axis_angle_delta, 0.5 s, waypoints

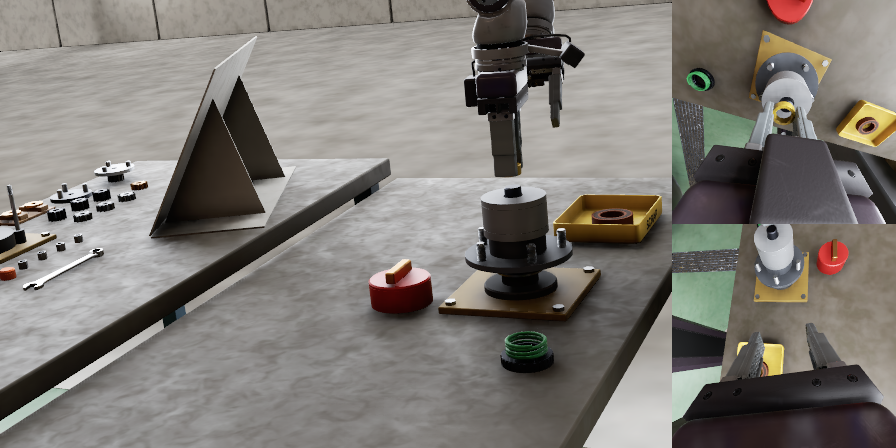R 387 -77 190, -4 64 -77, 100 5 0, 60. L 380 162 181, 1 1 -100, 1 -100 -1, 30. Base. Camera 115 1550 520, 33 -90 -27, -94 -31 -12

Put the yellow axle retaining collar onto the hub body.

right position: 0.0 0.0 0.0; rotation: -0.91 -0.27 -0.32 0.1
left position: -0.3 -0.5 -0.9; rotation: -0.99 0.15 -0.06 0.3; gripper: 2.0
base: 0.0 0.0 0.0
